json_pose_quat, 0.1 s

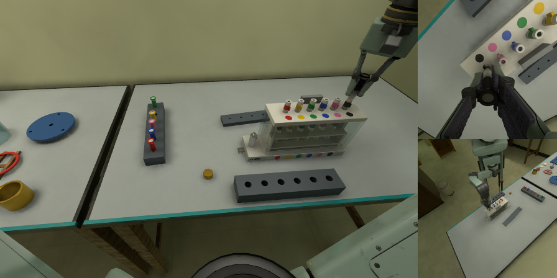R 784 -116 220, 0 0 -100, 16 99 0, 13. Base. Head 26 46. Camera 228 35 481, 62 30 -72, 44 -90 0
{"arm": {"position": [0.784, -0.116, 0.220], "rotation": [0.001, 0.080, 0.997, 0.001], "gripper": 0.013}, "base": [0.000, 0.000, 0.000], "head": [0.453, 0.803]}

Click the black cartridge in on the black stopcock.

{"arm": {"position": [0.785, -0.116, 0.220], "rotation": [0.001, 0.080, 0.997, 0.002], "gripper": 0.028}}
